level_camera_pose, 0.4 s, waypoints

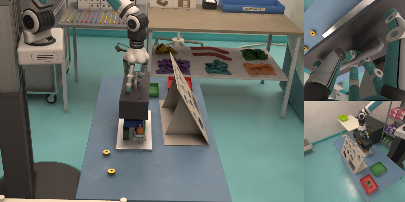R -38 736 1642, 0 100 1, 100 0 3, 0, tips 0 -3 144, 89 -29 145, 6 4 146, -5 4 149, -90 -29 145. Base. Camera 1802, 2 45 89, 100 -4 0
R491684661500600501600500503000t500500500i500500500m500500500r500500500l500500500 B500500500

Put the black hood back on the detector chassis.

R491688660501600501600499505033t500527477m482479477r521473474
